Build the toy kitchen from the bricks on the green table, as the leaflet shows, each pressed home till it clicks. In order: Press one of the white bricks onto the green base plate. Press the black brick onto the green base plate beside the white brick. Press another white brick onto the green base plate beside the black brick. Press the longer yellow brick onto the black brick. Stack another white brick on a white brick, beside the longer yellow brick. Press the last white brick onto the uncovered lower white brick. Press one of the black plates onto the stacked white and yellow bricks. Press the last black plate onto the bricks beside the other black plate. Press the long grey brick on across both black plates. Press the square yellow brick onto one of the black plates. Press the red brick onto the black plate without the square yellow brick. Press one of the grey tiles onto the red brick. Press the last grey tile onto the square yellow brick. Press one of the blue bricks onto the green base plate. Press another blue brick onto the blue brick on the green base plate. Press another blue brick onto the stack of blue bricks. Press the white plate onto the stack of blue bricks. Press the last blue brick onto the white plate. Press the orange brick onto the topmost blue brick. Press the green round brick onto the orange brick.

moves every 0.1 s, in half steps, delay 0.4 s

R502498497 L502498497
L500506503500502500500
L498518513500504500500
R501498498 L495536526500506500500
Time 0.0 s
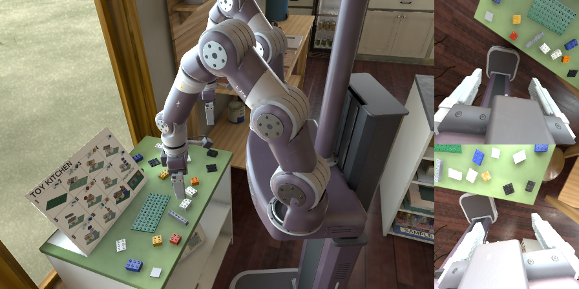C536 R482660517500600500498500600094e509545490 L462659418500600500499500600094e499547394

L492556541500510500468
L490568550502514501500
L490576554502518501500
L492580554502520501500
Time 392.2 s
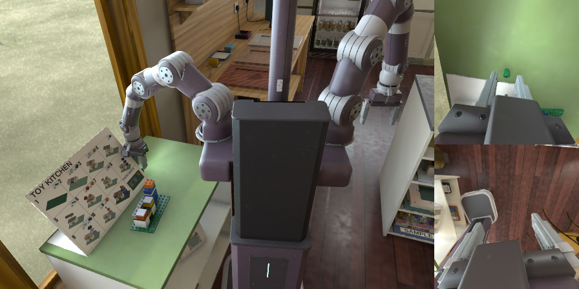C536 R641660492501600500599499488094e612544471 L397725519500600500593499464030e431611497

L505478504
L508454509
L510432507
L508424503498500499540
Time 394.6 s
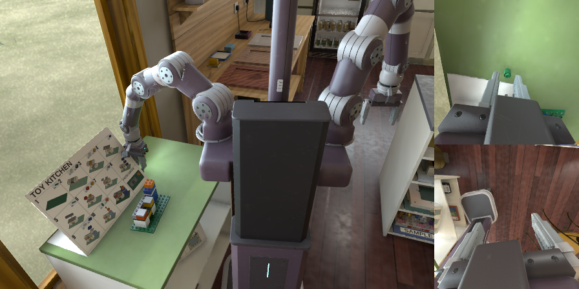C536 R641660492501600500599500488094e612544471 L397725519500600500593500464030e431610498

L514456508
L512434507498500499500
L506422502500500497540
L495438494501500498540
L487464488500500500540
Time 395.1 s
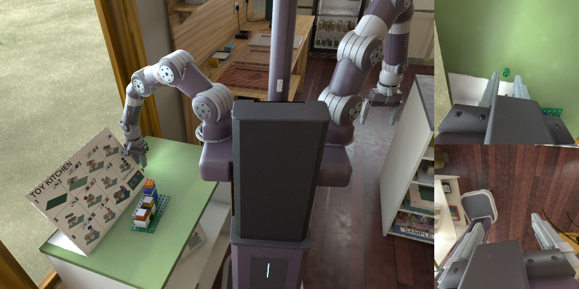C536 R641660492501600500599499488094e612544471 L398721520499600500593501464030e432606498

L489484492500500500528
L495494496
hold
hold
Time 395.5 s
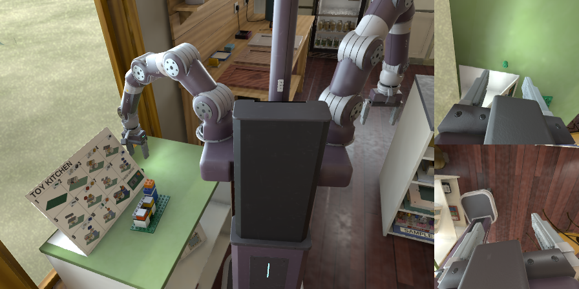C536 R641660492500600500599500488094e612544471 L398709520500600500593500464076e433597497

hold
hold
L508512506
L514528515498500499500
L507554510
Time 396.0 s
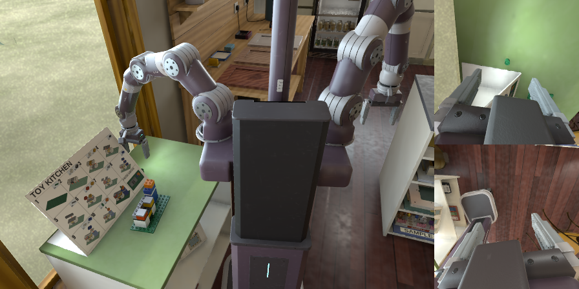C536 R641660492501600500599499488094e612544471 L397708519500600500593500464094e433595496

L497572500500500500460
L493564490502500501460
L494544485502500501460
L497522488502500501475
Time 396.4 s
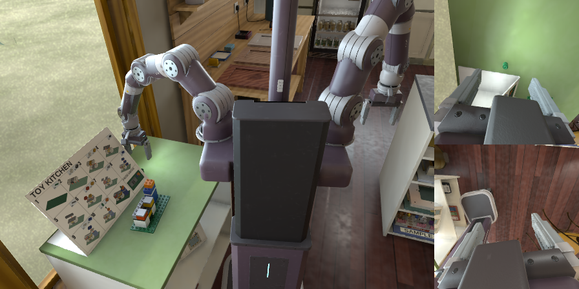C536 R641660492500600500599500488094e612544471 L399714521501600499593499464094e432601498

hold
hold
hold
hold
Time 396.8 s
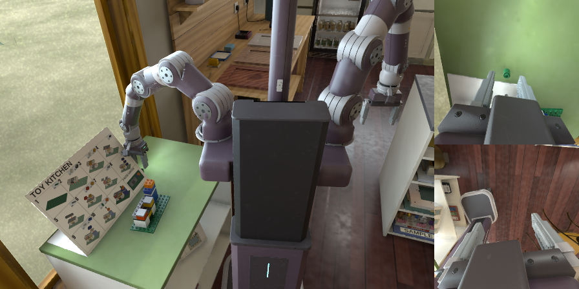C536 R641660492501600500599499488094e612544471 L397725520501600499593499464031e430610498

hold
L506478505
L510454510
L510432510
L508424506500500500540e520444493
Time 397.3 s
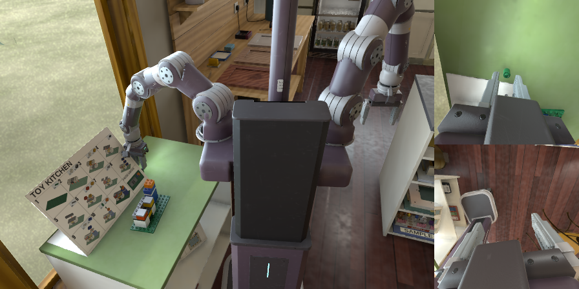C536 R641660492501600500599499488094e612544471 L397725519500600500593500464030e430610498

Re498500499 L498440493500500500540e514458488
L489464484498500499540
L490484487498500499524
L496494495
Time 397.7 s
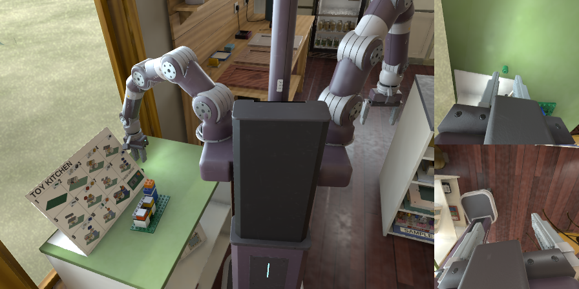C536 R641660492501600500599499488094e612544471 L399714521500600500593500464031e432602498

hold
hold
L507512508
L509528514
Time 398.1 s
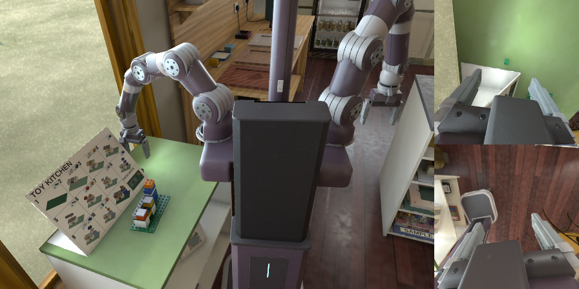C536 R641660492501600500599499488094e612544470 L397708519500600499593500464094e434596496

L504554511
L500572500503502500460
L496566489502502501460
L492544484502500501460
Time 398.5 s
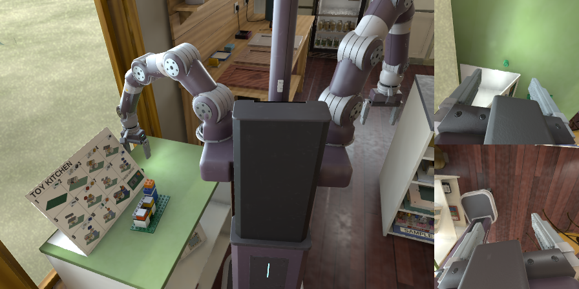C536 R641660492500600500599500488094e612544470 L398711521500600499593500464094e434599497

L496520489502500501476
hold
L501498498
hold
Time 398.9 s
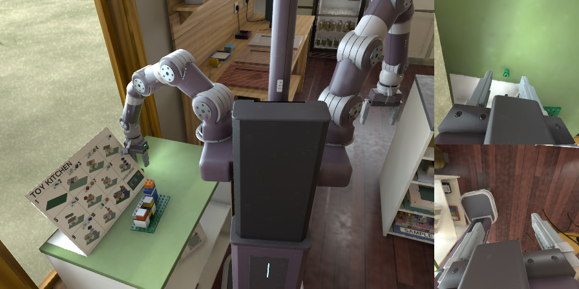C536 R641660492501600500599499488094e612544470 L398723520500600499593499463054e432608498

hold
hold
L508478503
L513454510
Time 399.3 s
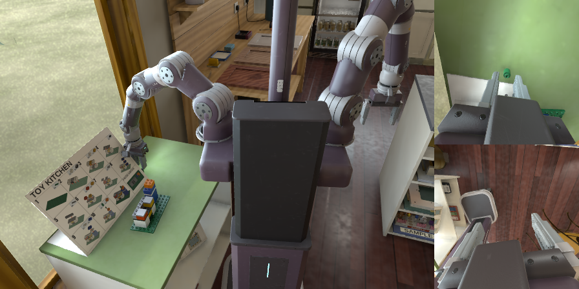C536 R641660492501600500599500488094e612544470 L397725519500600500593500463030e431611497

L514434508
L508422503498498499540
L496438495498500499540
L488464486501500498540
L488486489501500498534
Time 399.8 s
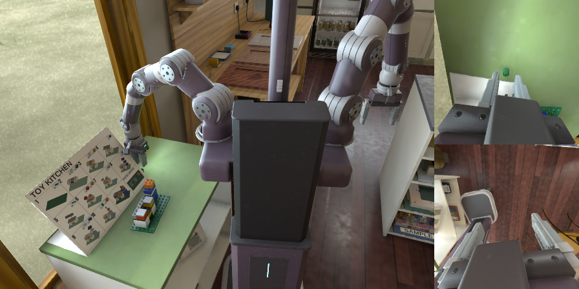C536 R641660492501600500599499488094e612544470 L399719521500600500593500463030e433603498

hold
L501498498
hold
L501498498
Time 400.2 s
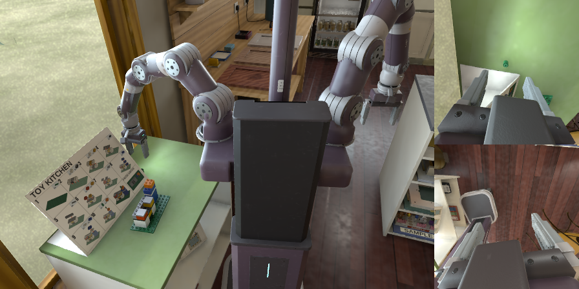C536 R641660492500600500599500488094e612544470 L398708520500600500593500464085e433596496

hold
hold
L509512504
L514528511
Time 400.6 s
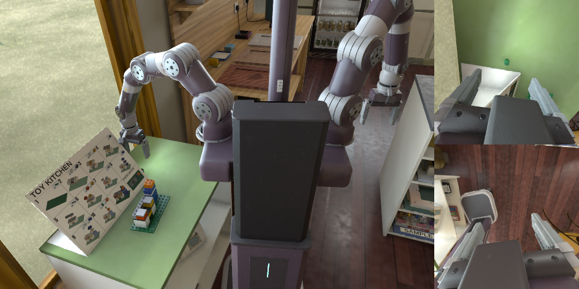C536 R641660492501600500599499488094e612544470 L397708520500600500593500464094e433596496

L508552506499500502500
L497570498499500502460
L490564493500500500460
L490546490502500501460
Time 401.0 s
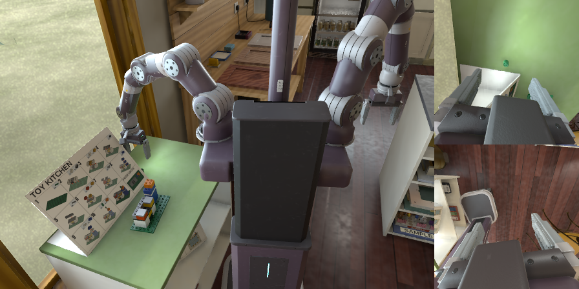C536 R641660492501600500599500488094e612544470 L399711521501600500593499464094e433598497

L496522492502498501476
hold
hold
L501498498
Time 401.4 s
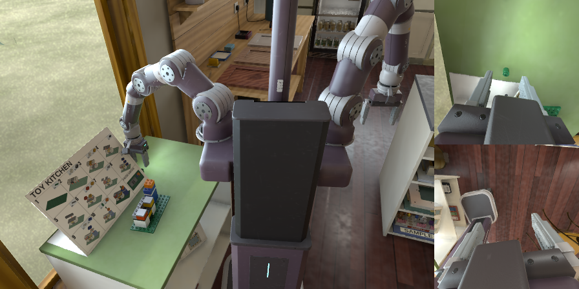C536 R641660492501600500599499488094e612544470 L397724520500600499593499464042e431610498

hold
hold
hold
L505476504
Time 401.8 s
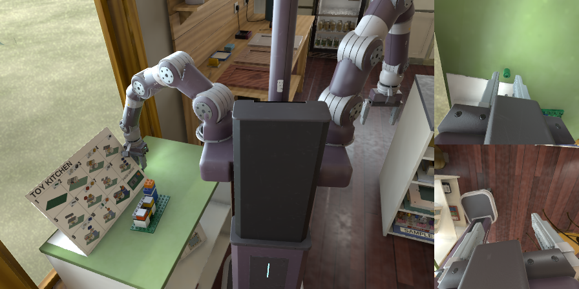C536 R641660492501600500599500488094e612544470 L397725519500600500593500465030e431611498

L508452509
L508432509
L506424505500502500540
L499440494500502500540
L491466486498500499540
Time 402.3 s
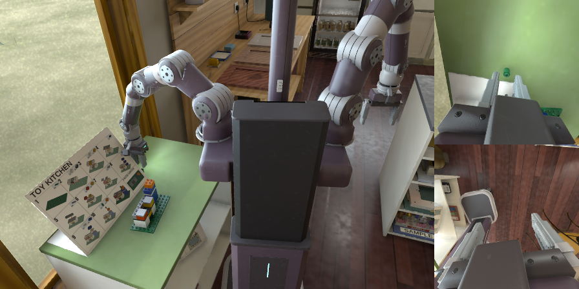C536 R641660492501600500599499488094e612544470 L398720521500600500594500465030e432606498

L491486488498500499525
L496494495
L501498498
hold
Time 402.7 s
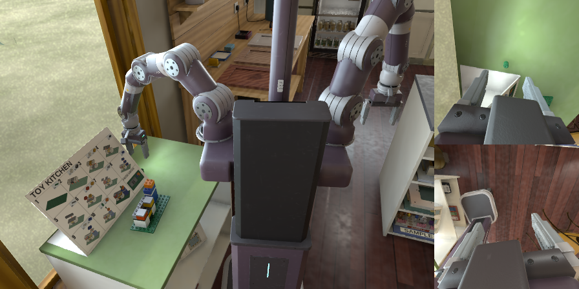C536 R641660492500600500599500488094e612544470 L398708520500600500593500464079e433596496

hold
hold
L509512504503500500500
L514528511
L510554510
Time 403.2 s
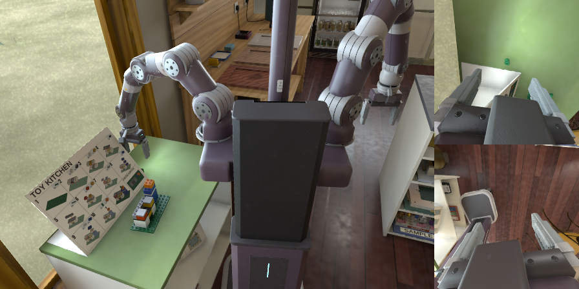C536 R641660492501600500599499488094e612544470 L397708519500600499593500464094e433596496

L500572503500500500460
L493566492500500500460
L488544486502500501460
L493520490502500501476
